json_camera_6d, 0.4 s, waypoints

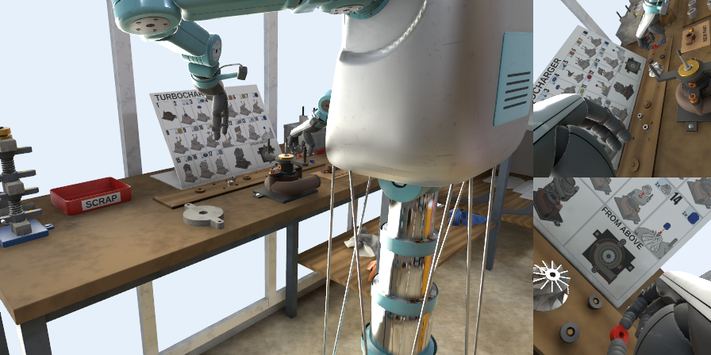R 115 -68 1470, 0 95 30, -72 -21 66, 6, tips 18 32 106, 18 61 108, 6 43 68. L -115 -111 1048, 0 96 29, -3 29 -96, 50, tips 15 -14 124, 24 -79 125, 7 -79 125. Base. Camera 406, 0 -95 -30
{"right": {"position": [0.115, -0.068, 1.470], "rotation": [-0.694, 0.218, -0.686, -0.720, -0.210, 0.662], "gripper": 0.006, "thumb": [0.018, 0.032, 0.106], "index": [0.018, 0.061, 0.108], "middle": [0.006, 0.043, 0.068]}, "left": {"position": [-0.115, -0.111, 1.048], "rotation": [0.999, 0.007, -0.034, -0.035, 0.291, -0.956], "gripper": 0.050, "thumb": [0.015, -0.014, 0.124], "index": [0.024, -0.079, 0.125], "middle": [0.007, -0.079, 0.125]}, "base": [0.000, 0.000, 0.000]}

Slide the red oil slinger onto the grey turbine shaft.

{"right": {"position": [0.091, -0.091, 1.362], "rotation": [-0.502, 0.258, -0.825, -0.865, -0.150, 0.480], "gripper": 0.002, "thumb": [0.017, 0.033, 0.105], "index": [0.019, 0.057, 0.106], "middle": [0.006, 0.043, 0.065]}, "left": {"position": [-0.115, -0.111, 1.048], "rotation": [0.999, 0.008, -0.034, -0.035, 0.292, -0.956], "gripper": 0.050, "thumb": [0.015, -0.014, 0.124], "index": [0.024, -0.080, 0.125], "middle": [0.006, -0.079, 0.125]}, "base": [0.000, 0.000, 0.000]}
